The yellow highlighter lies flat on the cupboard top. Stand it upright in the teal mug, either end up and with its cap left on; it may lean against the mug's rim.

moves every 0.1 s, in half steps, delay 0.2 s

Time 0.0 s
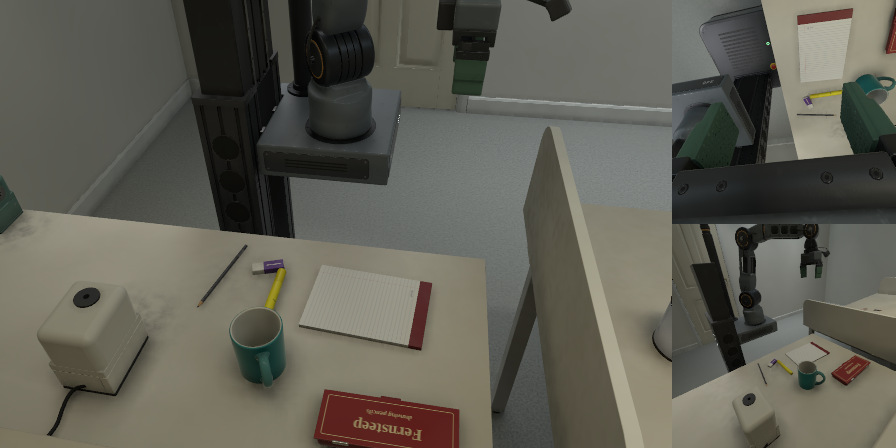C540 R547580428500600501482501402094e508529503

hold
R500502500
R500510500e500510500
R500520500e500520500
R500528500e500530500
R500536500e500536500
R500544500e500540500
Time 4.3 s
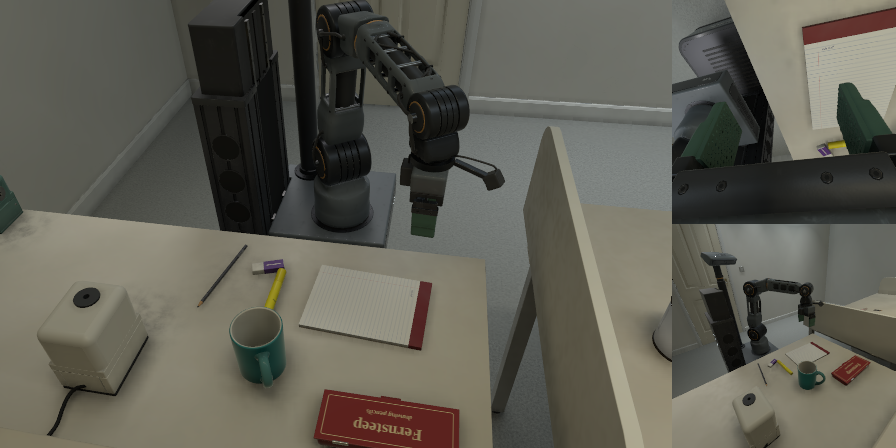C540 R537644428501600501471501404083e505591506

R431512506501538502500
R431512506498538501500
R431512506498536501500
R432512505501536502500
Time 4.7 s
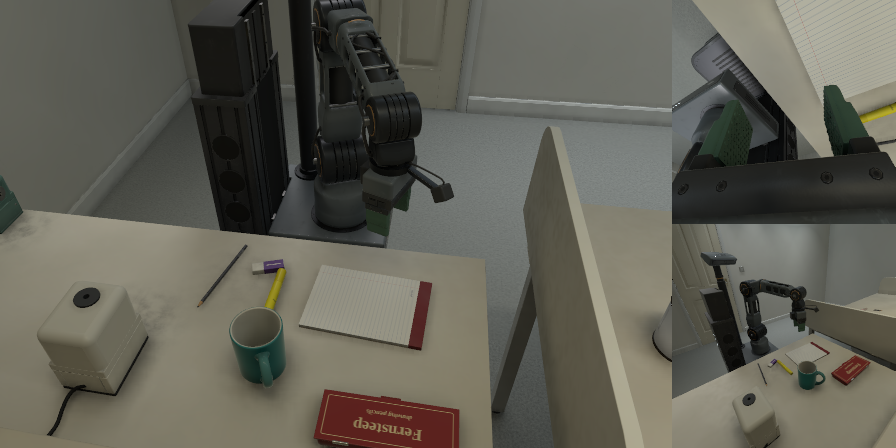C540 R521647430501600501445501417066e502591512

R434512504501538502500
R437512504498538501500
R440512504498536501500
R440512504501536502500
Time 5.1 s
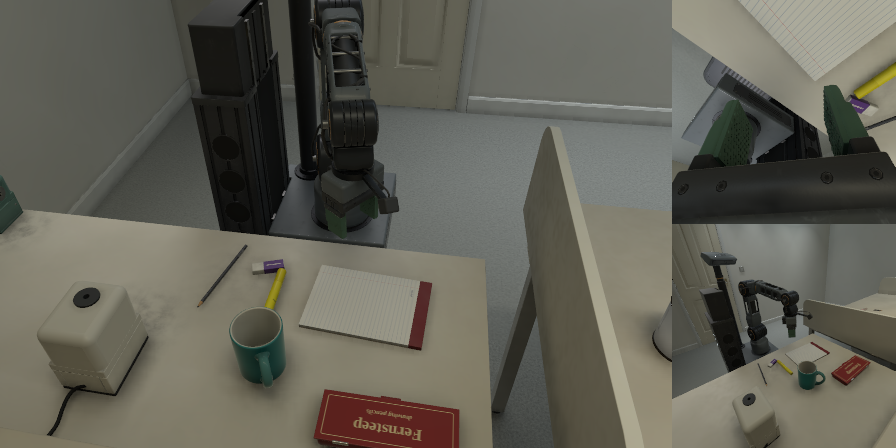C540 R506650431501600501423501436066e502591515

R441514503501538502500
R446514502498538501500
R447516501498536501500
R448516502500536500500
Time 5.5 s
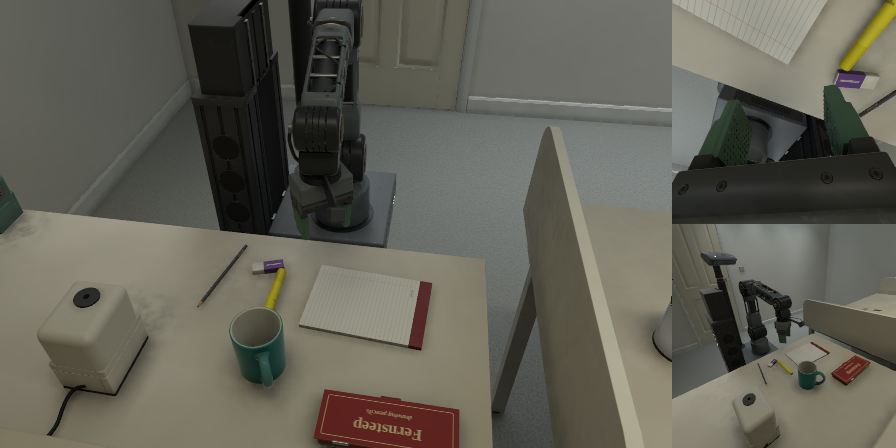C540 R492653431500600500408501461066e502591515

R453516502500538500500
R457516501501538502500
R462518500501536502500
R467518500498534501500
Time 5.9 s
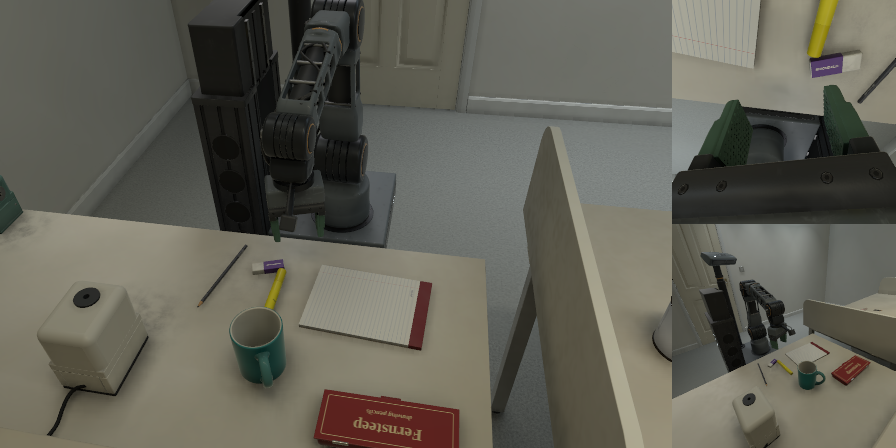C540 R481656432501600500401501488066e502591513

R476516499498528501500
R483516498500524500500
R488516497500516500500
R493514498500510500500
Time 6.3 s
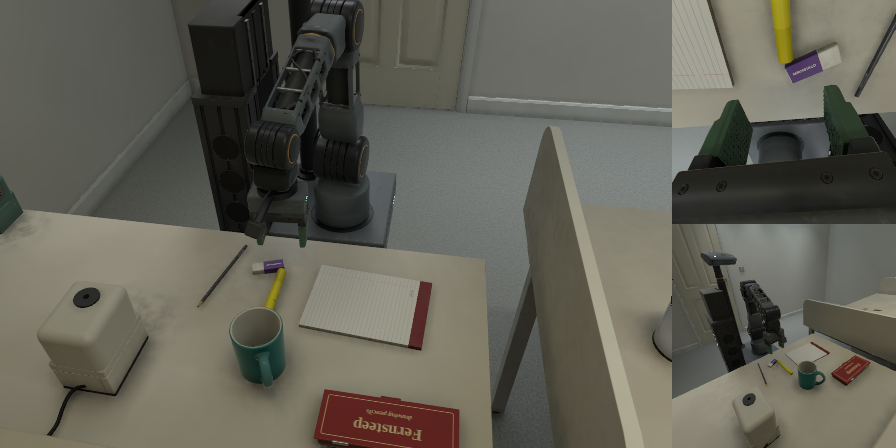C540 R475660431500600500401500512066e501591510

R496508498
hold
hold
hold
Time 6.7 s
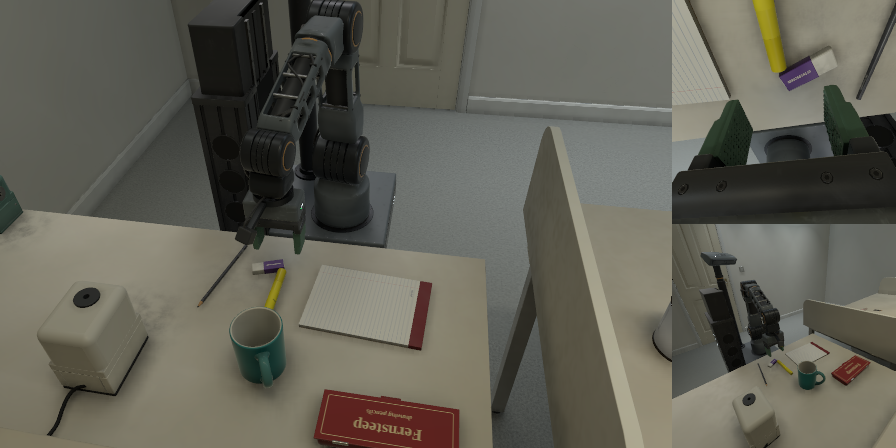C540 R473662431500600500402500519066e500591509

R501506492494500502465
R499510483485500504500
R500512480475500504500
R500514480467500506500
R498516481465500507500
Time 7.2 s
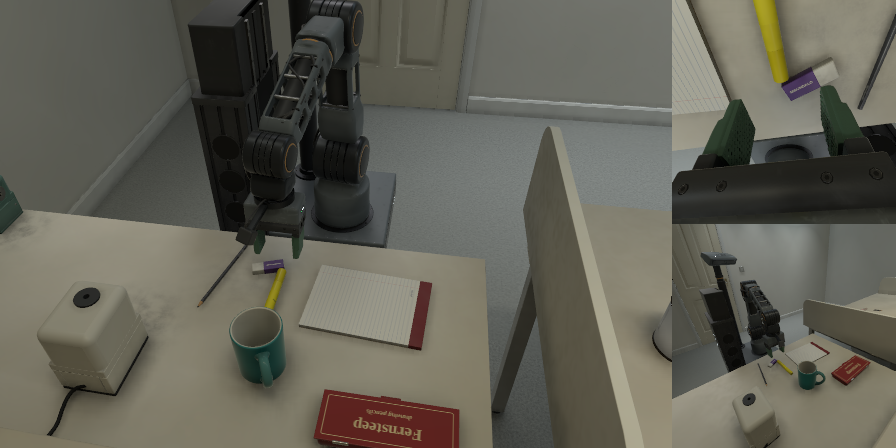C540 R473664428498600492402500519056e500591509

R498514481465500507500
R499516483465498507500
R500516487465498507500
R499522488472500507500
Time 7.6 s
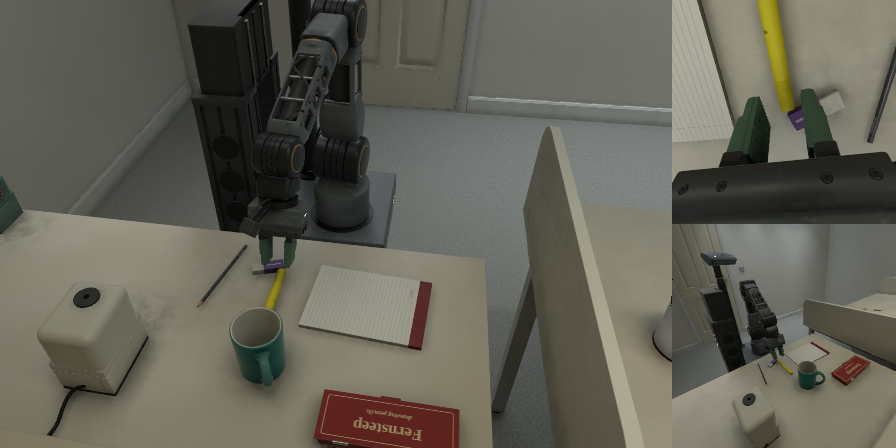C540 R473667424493594466402500519031e502591515

R500530490481500505500
R499532493
R500526497497500500500
R500516500
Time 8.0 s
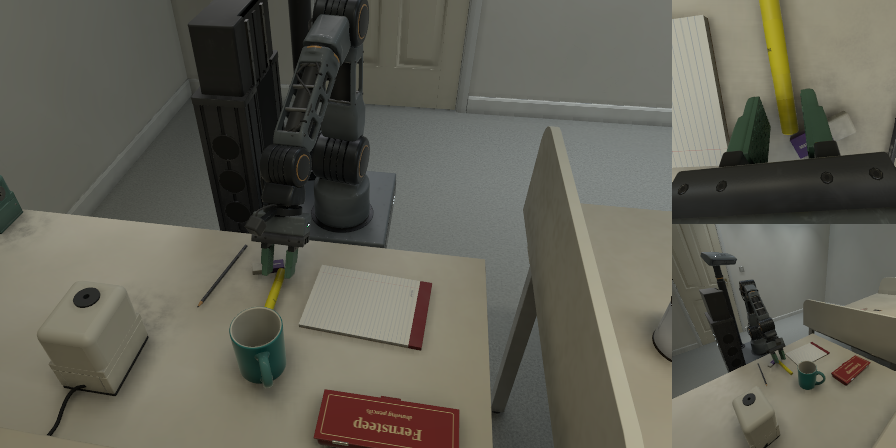C540 R473673422490586450402499519031e503591518

hold
hold
R500500500500500500469
hold
hold
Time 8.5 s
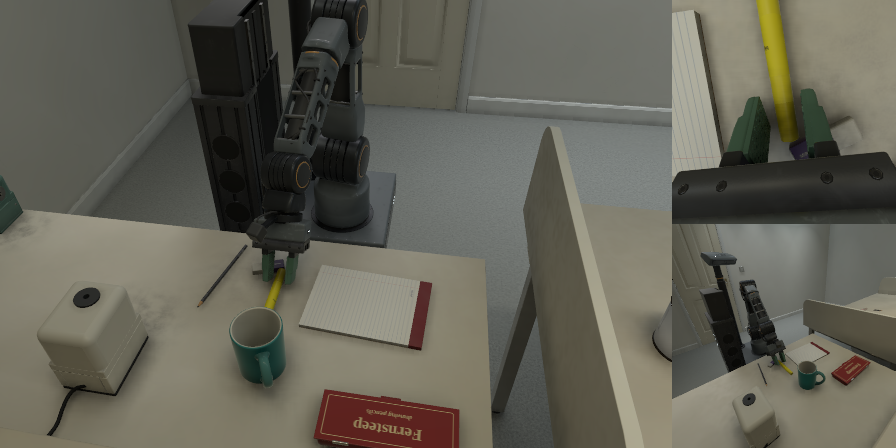C540 R473676421490586449402500519031e503591516

hold
hold
hold
hold
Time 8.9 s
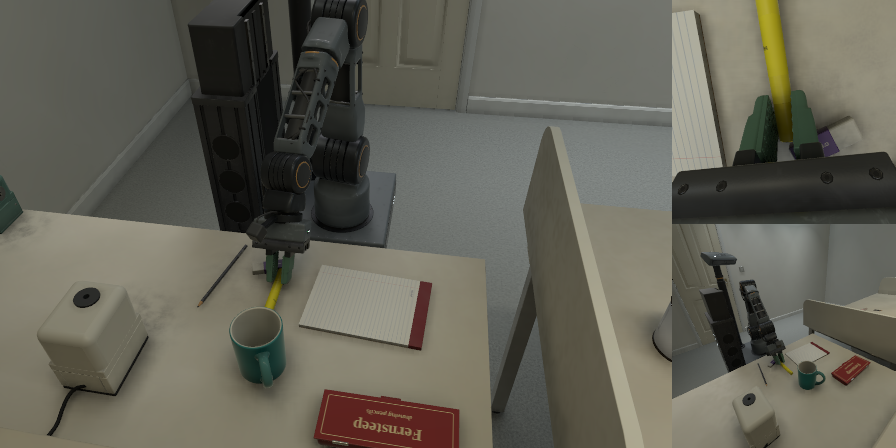C540 R473676421490586449402500519016e503591516

hold
R497482500504496502500
R494464499507492505500
R489458499513484510500
R483458498520478515500
R481458495522474518500
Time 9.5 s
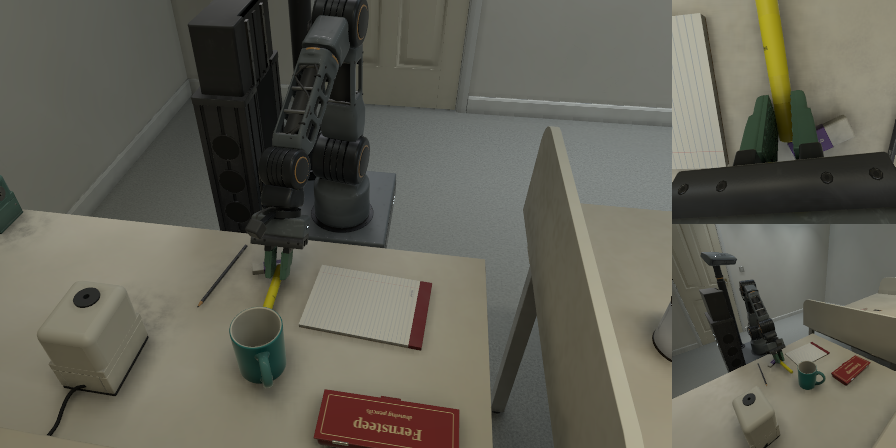C540 R472672421490587451401498516016e503591517

R481458495522474518500
R481458492521474517500
R484458490521474517500
R484460487522474518500
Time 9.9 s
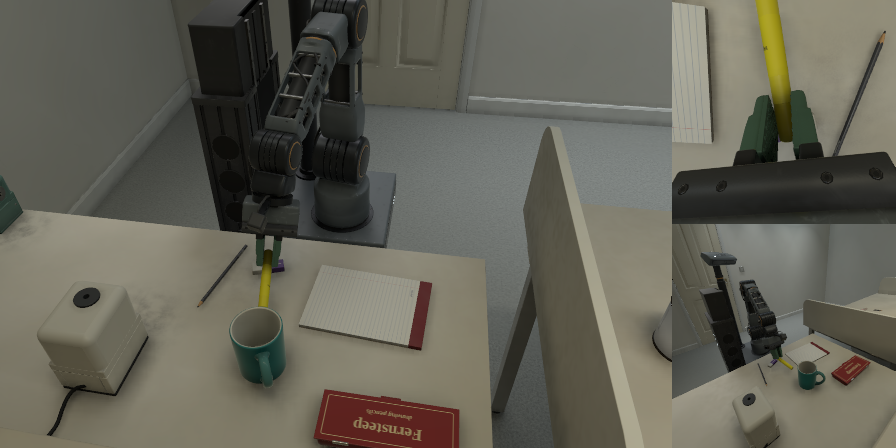C540 R468663421487592463401484495016e502591515

R485458484522474518500
R486458483521474517500
R488460481521476517500
R490460477522474518500
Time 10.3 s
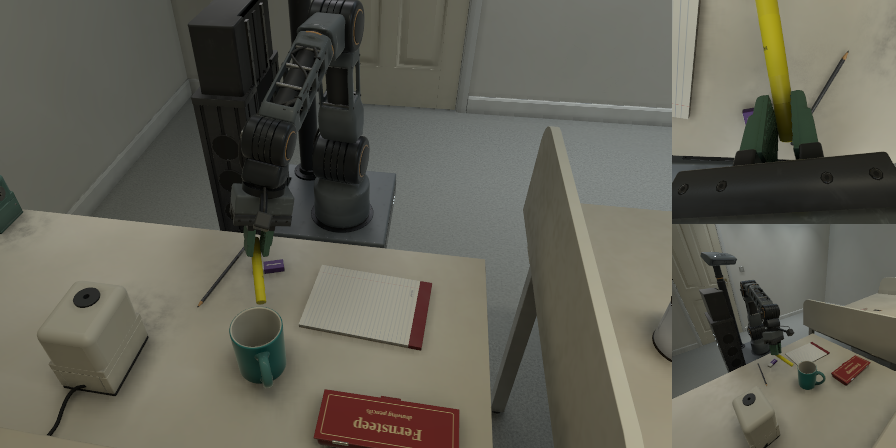C540 R464653418481595476408474472016e500591510

R490460475522474518500
R492460473521474517500
R492460473521474517500
R495462471521474517500
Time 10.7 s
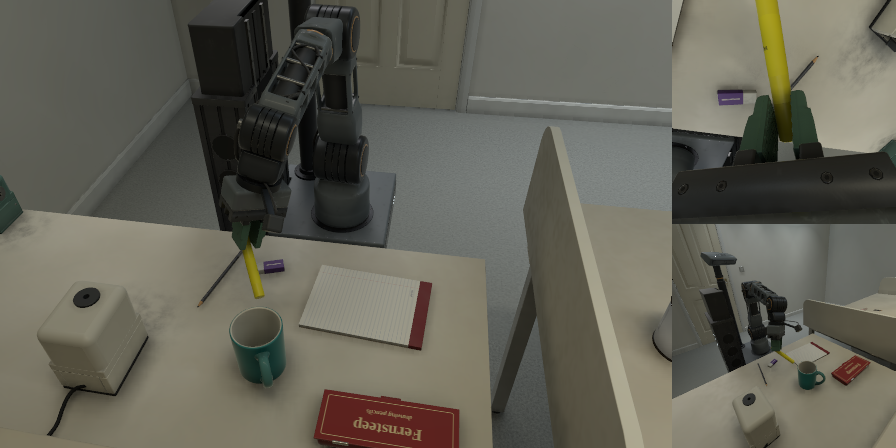C540 R462644413472595487419469450016e498592502

R498464468522474518500
R498466466522474518500
R500468464521474517500
R500468462521474517500
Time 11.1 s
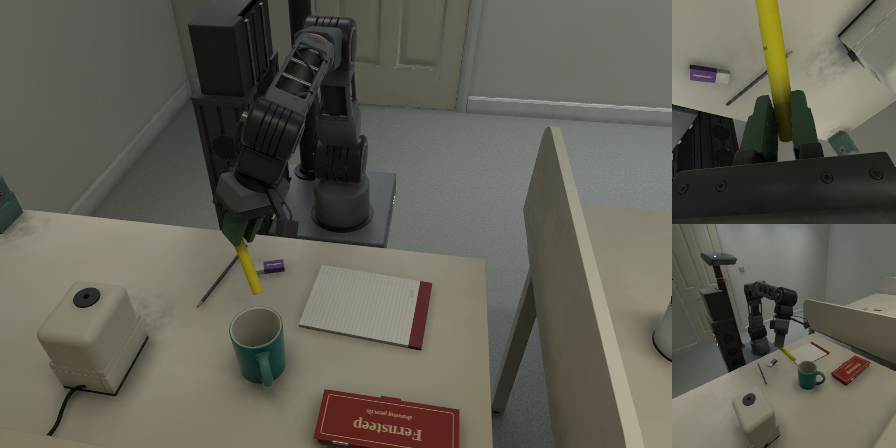C540 R461635407461592496436470430016e497594492

R502470460520474520500
R503474459520474520500
R505476458522474518500
R508480455521474517500
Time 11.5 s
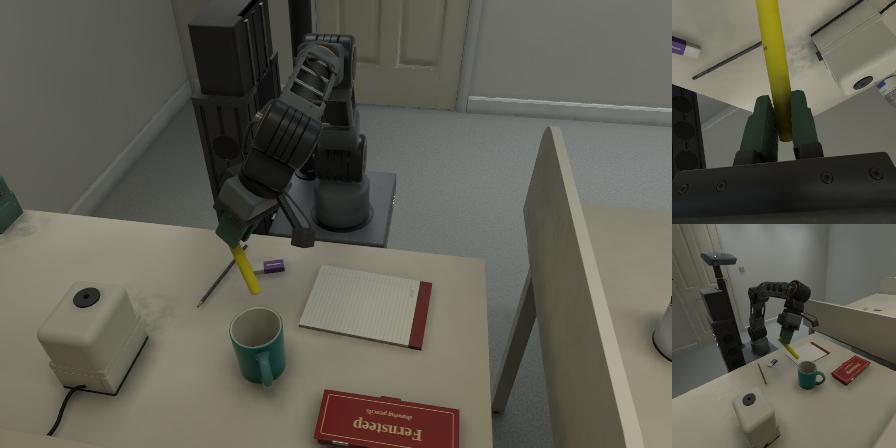C540 R461628399449586502455476414016e497598481

R510484454521474517500
R510490454521474517500
R511496456519476518500
R512500460517480515500
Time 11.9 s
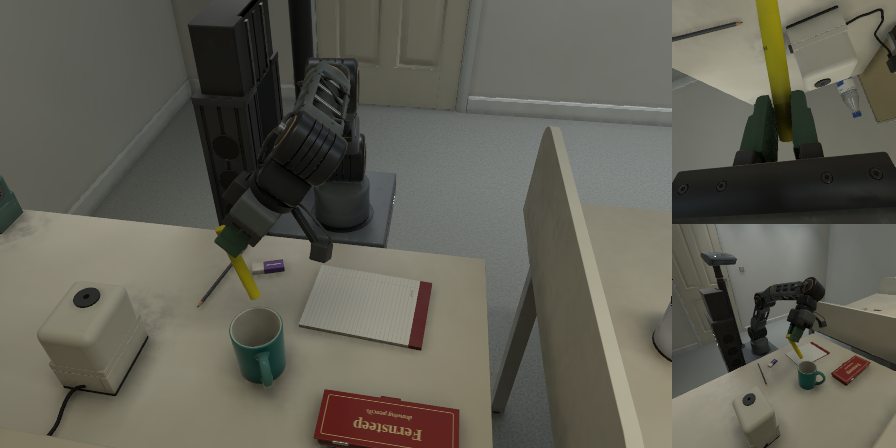C540 R463624389438579504476486404016e499605469

R508504465514482512500
R506510472509488508500
R505512481505492506500
R501508489
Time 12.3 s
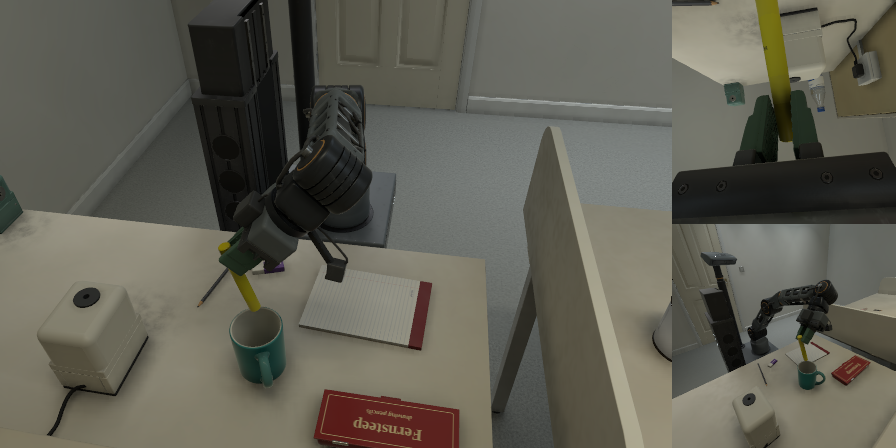C540 R465624380429571503493498400016e501612460

hold
R500500500
hold
R500502500
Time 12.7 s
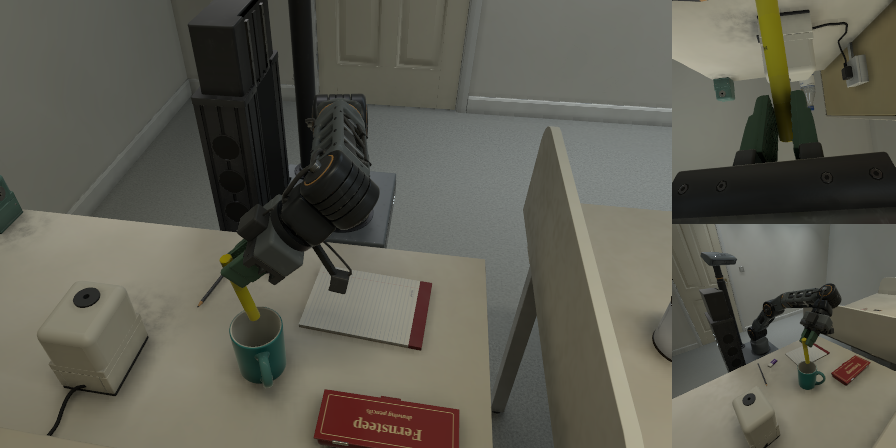C540 R466625377427569502497500400016e501614458

R500516503
R500532503
R500550503
R500566503
R500572503
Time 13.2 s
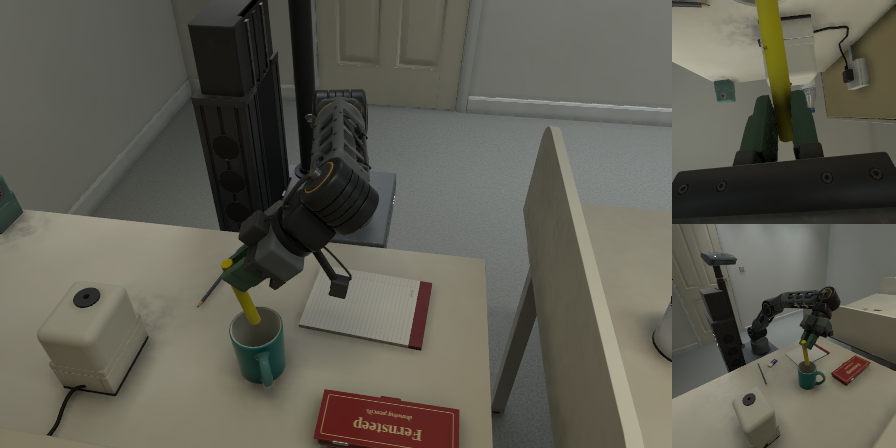C540 R466629378427569502497500400016e501613460

R501568502
R501560502
R500550500
R500536500
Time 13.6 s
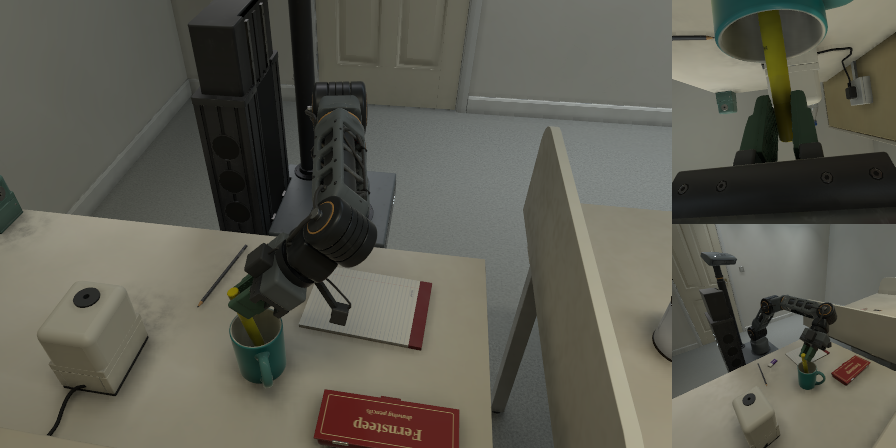C540 R465644378427568502497500400016e501611462

R500524500
R500512500
hold
hold
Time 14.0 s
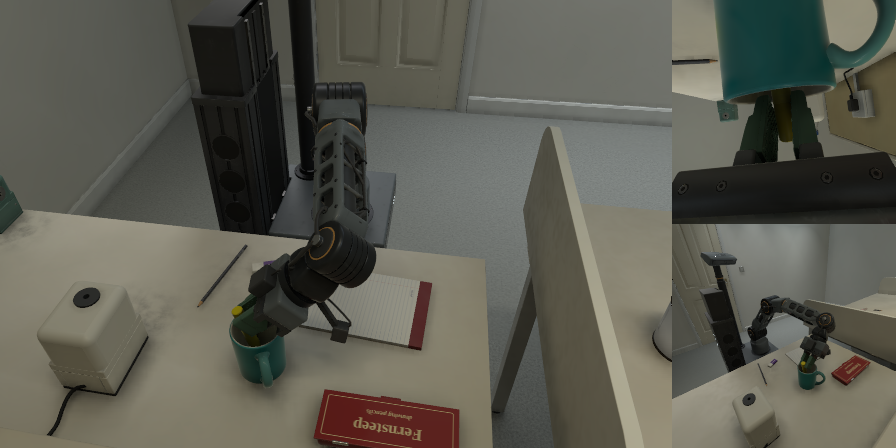C540 R465653378427569502497500400016e501611462

R500500500500500500512
hold
hold
hold
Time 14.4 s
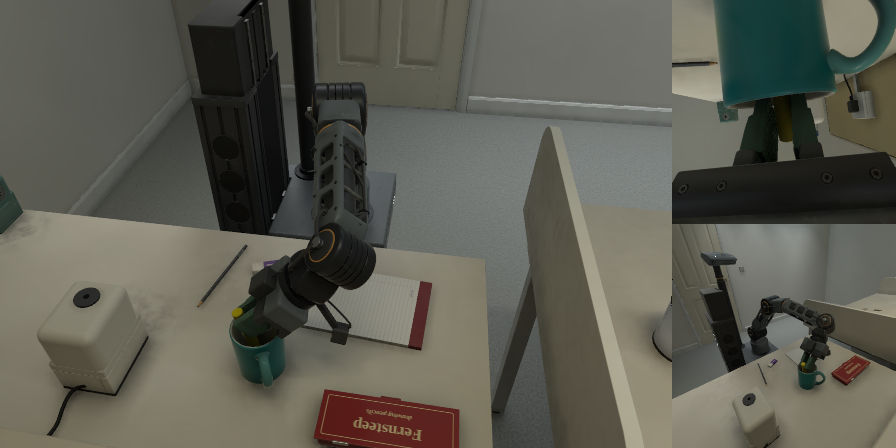C540 R465653378427569502497500400016e501611462

R503496500
R510480500
R520460500500500500532
R536438500
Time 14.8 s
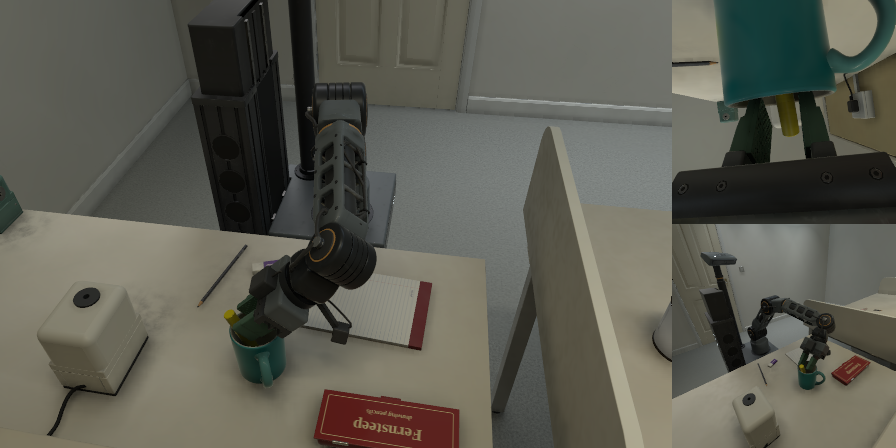C540 R466652378427569503497500400028e501611462

R547426498
R549432497
R543448497
R533462500
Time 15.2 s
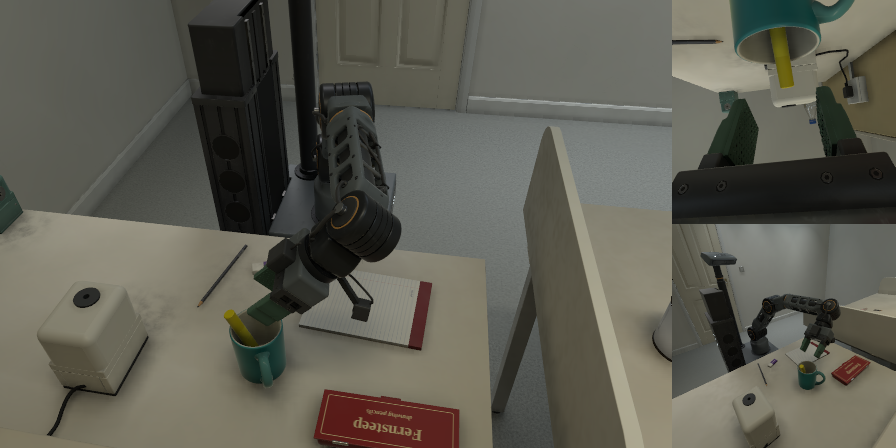C540 R474638378427569502497500400059e504611462

R523474500
hold
hold
hold
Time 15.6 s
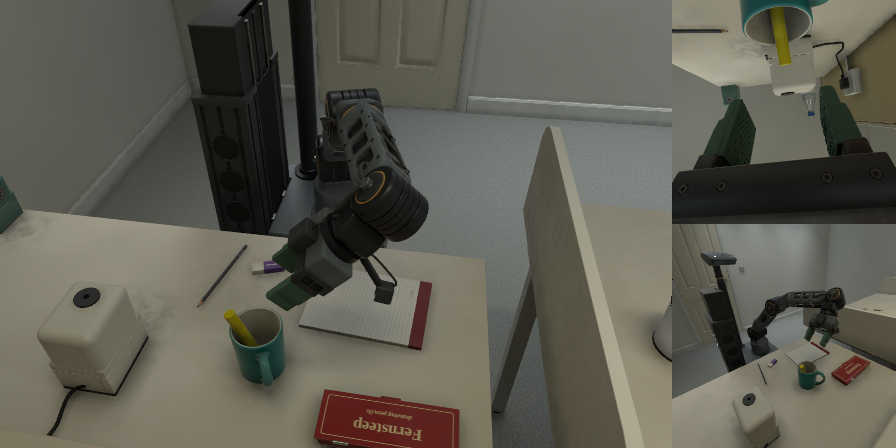C540 R481631378427569502497500400060e507613459

R500498500
hold
R500500500
hold
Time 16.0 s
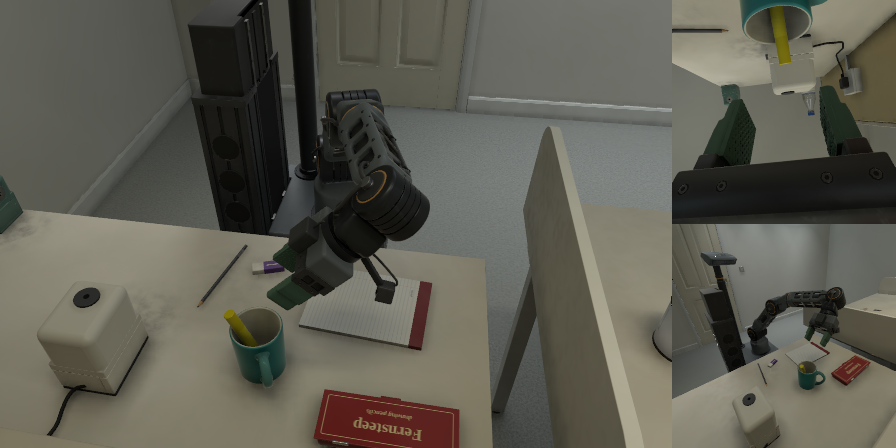C540 R481631378427569502497500400060e507613459

hold
hold
hold
hold
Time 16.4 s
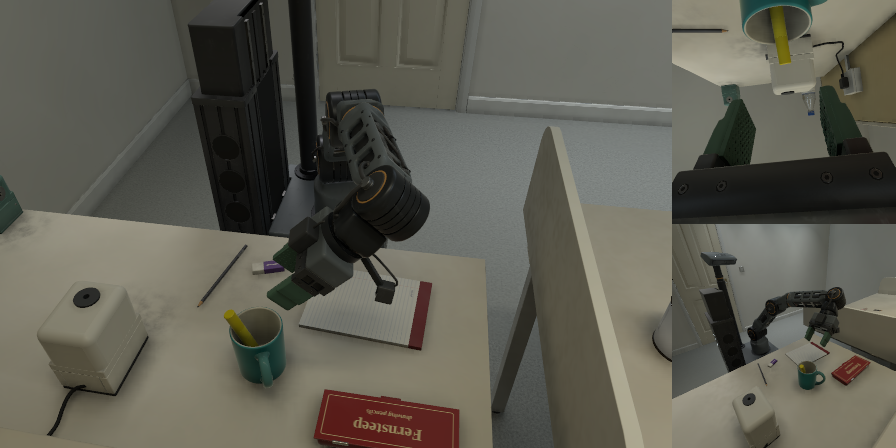C540 R481631378427569502497500400060e507613459

hold
hold
hold
hold
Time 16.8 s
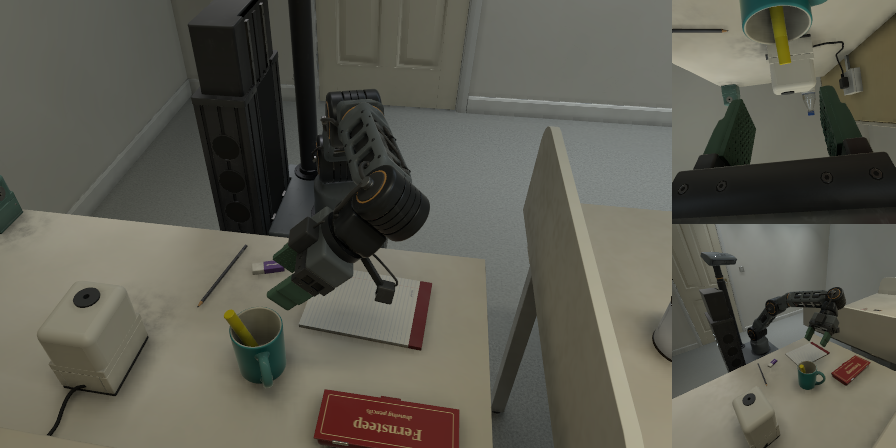C540 R481631378427569502497500400060e507613459

done
